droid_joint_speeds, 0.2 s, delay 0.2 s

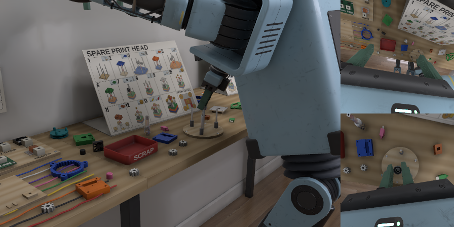R joints 102 13 -107 136 -131 89 -73, 297 -6 94, 38 14 -92, 34 -94 0, 21. L joints 128 39 -77 88 -75 115 -125, 487 229 410, 0 0 -100, 0 -100 0, 110. Torso joints 464. Base. Camera -386 927 429, 63 -71 -30, -75 -66 0

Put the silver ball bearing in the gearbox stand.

[0.00, 0.00, 0.00, -0.01, 0.00, -0.01, -0.01, 1.00, 0.00, 0.00, 0.00, 0.00, 0.00, 0.00, 0.00, 0.00, 0.000, 0.000, 0.000, 0.00]
